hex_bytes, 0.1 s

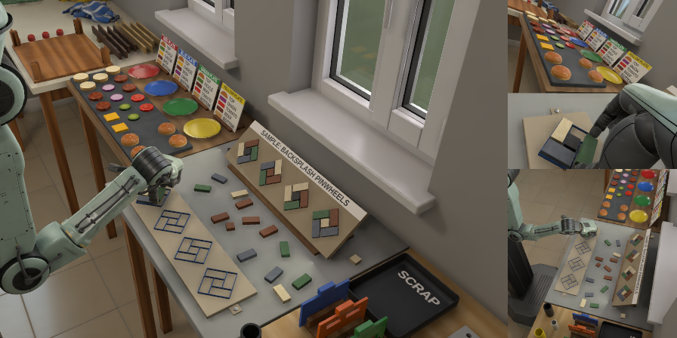R -249 883 1081, -15 97 17, 22 -13 97, 26, tips 19 25 148, 19 87 150, 8 53 81, -13 50 71. Base. Camera 930, 1 60 80, 100 -1 0

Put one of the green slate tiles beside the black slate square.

7F680382781480C801E8F800800800800800800800800800800800800800800800
